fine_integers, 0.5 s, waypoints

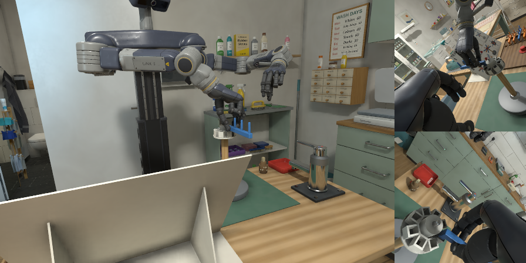R 555 156 249, 14 5 -99, 1 100 5, 7, tips 15 36 125, 24 57 126, 6 58 126, -10 42 56, -22 42 51. L 444 376 322, 22 -27 -94, -60 72 -35, 40, tips 15 -19 125, 24 -74 125, 6 -74 125, -10 -40 66, -21 -39 59. Base. Camera 1178 -178 402, -92 32 -23, 34 94 -5
55502,15589,24888,263,29957,783,663,1484,3588,12456,2421,5729,12560,574,5774,12551,-1042,4223,5594,-2197,4150,5087,44371,37599,32199,-10160,28049,-5053,3955,1519,-1946,12451,2385,-7414,12526,648,-7389,12499,-978,-4014,6618,-2148,-3935,5932,0,0,0

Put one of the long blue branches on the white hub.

55462,15624,24502,260,29956,782,0,1483,4138,12306,2371,5379,12460,574,5474,12451,-1062,4238,5575,-2153,4154,5077,44370,37603,32199,-10161,28047,-5060,3934,1503,-1948,12451,2435,-7433,12532,572,-7423,12571,-982,-4040,6557,-2128,-3937,5935,6,14,3
